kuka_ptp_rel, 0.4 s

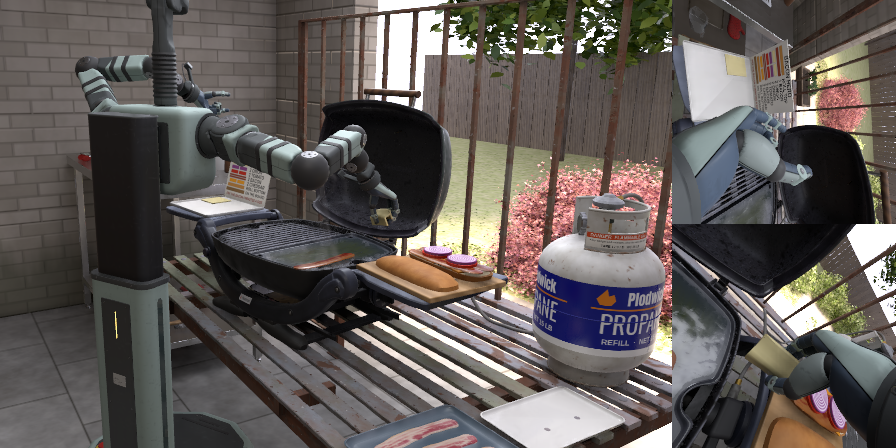R joints 119 113 75 119 77 28 -54, 332 -536 364, 0 0 -100, 81 -59 0, 20, tips 13 23 104, 17 57 105, 3 54 105, -10 51 102. L joints 148 54 75 139 60 12 113, 466 115 658, 68 -73 1, -48 -43 77, 39, tips 12 -4 104, 13 -74 105, 6 -37 62, -8 -34 55. Torso joints 782. Base. Camera -1272 -1247 772, 86 46 -24, 48 -88 2

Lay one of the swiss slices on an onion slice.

R: PTP_REL {A1 -0.03, A2 -0.27, A3 -0.08, A4 0.06, A5 0.09, A6 0.09, A7 0.34}
R: GRIP(19.1)
L: PTP_REL {A1 -0.20, A2 0.24, A3 -0.11, A4 -0.17, A5 -0.16, A6 0.05, A7 -0.44}
SET_base({forward -54.6, left -103.7, turn_left 3.49})
